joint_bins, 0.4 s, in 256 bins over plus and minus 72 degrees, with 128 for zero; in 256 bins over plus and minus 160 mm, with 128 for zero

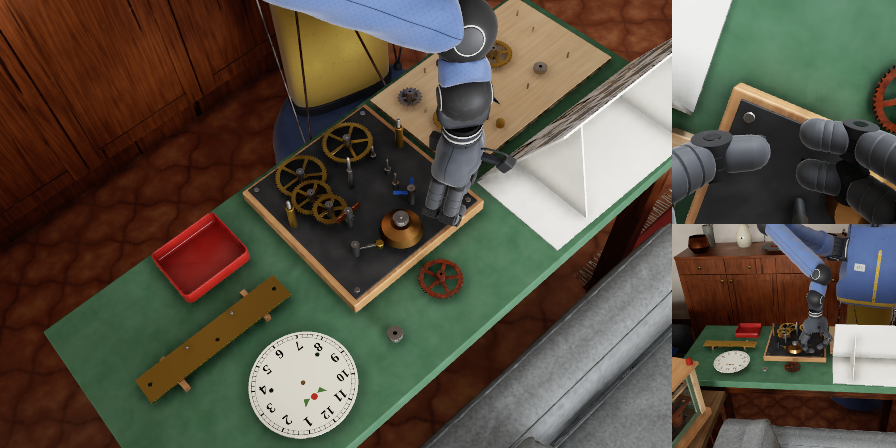R joints 119 24 -125 100 -64 22 -145, 795 -121 882, 0 0 -100, 60 -80 0, 18, tips 0 -21 158, 15 20 160, -15 20 160. Torso joints 551. Camera 1396 -490 1929, -52 13 -84, 39 91 -10

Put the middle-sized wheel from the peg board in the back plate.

128 125 136 144 128 123 147 30 128 128 128 128 128 128 128 128 128 128
